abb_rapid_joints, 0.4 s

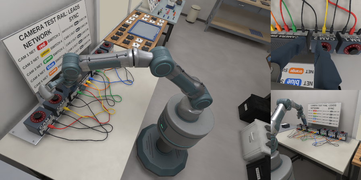R joints -5 47 55 -11 64 46, 795 22 152, 26 -15 -95, 60 80 4, 30. Torso joints 56. Base. Camera 566 563 842, -16 -65 -74, -98 5 17
MoveAbsJ [-4.7,46.7,55.2,-10.8,63.6,45.7], vmax, fine, tool0;
g_MoveTo 30.2;
Set_torso [56.0];
Set_base [0.0,0.0,0.0];

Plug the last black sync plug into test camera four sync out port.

MoveAbsJ [-5.5,42.4,61.4,-9.1,64.1,43.9], vmax, fine, tool0;
g_MoveTo 45.2;
Set_base [0.1,0.1,0.0];
